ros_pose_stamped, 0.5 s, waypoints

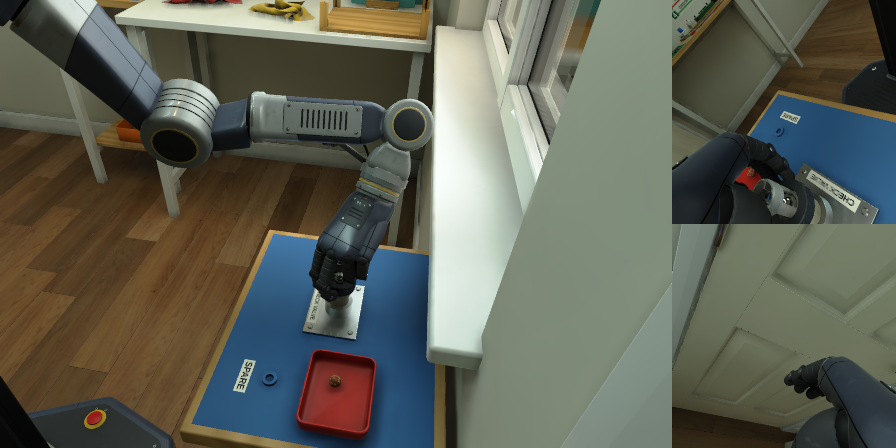R 534 -162 1025, 0 0 -100, 100 0 0, 96, tips 15 -12 123, 21 106 124, 4 106 125, -13 107 122, -28 104 102. L 450 375 829, 1 0 -100, 14 99 0, 41, tips 14 -18 124, 24 -74 125, 6 -74 126, -10 -43 56, -22 -42 51. Base. Camera 674 -66 1325, -37 69 -62, 87 49 3
right_pose: {position: {x: 0.5336, y: -0.1620, z: 1.0249}, orientation: {x: -0.707, y: -0.707, z: 0.001, w: 0.000}}
right_gripper: {position: 0.0960}
right_thumb: {thumb_x: 0.0149, thumb_y: -0.0120, thumb_z: 0.1231}
right_index: {index_x: 0.0211, index_y: 0.1056, index_z: 0.1242}
right_middle: {middle_x: 0.0039, middle_y: 0.1063, middle_z: 0.1253}
right_ring: {ring_x: -0.0125, ring_y: 0.1067, ring_z: 0.1216}
right_little: {little_x: -0.0282, little_y: 0.1043, little_z: 0.1022}
left_pose: {position: {x: 0.4503, y: 0.3748, z: 0.8288}, orientation: {x: 0.070, y: 0.998, z: 0.000, w: 0.005}}
left_gripper: {position: 0.0408}
left_thumb: {thumb_x: 0.0140, thumb_y: -0.0179, thumb_z: 0.1245}
left_index: {index_x: 0.0242, index_y: -0.0739, index_z: 0.1255}
left_middle: {middle_x: 0.0063, middle_y: -0.0735, middle_z: 0.1256}
left_ring: {ring_x: -0.0103, ring_y: -0.0431, ring_z: 0.0561}
left_little: {little_x: -0.0221, little_y: -0.0417, little_z: 0.0512}
base: {forward: 0.0000, left: 0.0000, turn_left: 0.000}

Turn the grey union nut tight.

right_pose: {position: {x: 0.5336, y: -0.1621, z: 1.0248}, orientation: {x: -0.707, y: -0.707, z: 0.000, w: 0.000}}
left_pose: {position: {x: 0.4484, y: 0.3754, z: 0.8293}, orientation: {x: 0.366, y: 0.931, z: -0.001, w: 0.000}}
left_gripper: {position: 0.0256}
left_thumb: {thumb_x: 0.0162, thumb_y: -0.0333, thumb_z: 0.1213}
left_index: {index_x: 0.0230, index_y: -0.0662, index_z: 0.1241}
left_middle: {middle_x: 0.0062, middle_y: -0.0668, middle_z: 0.1234}
left_ring: {ring_x: -0.0101, ring_y: -0.0430, ring_z: 0.0567}
left_little: {little_x: -0.0218, little_y: -0.0415, little_z: 0.0513}
base: {forward: 0.0000, left: 0.0002, turn_left: 0.001}
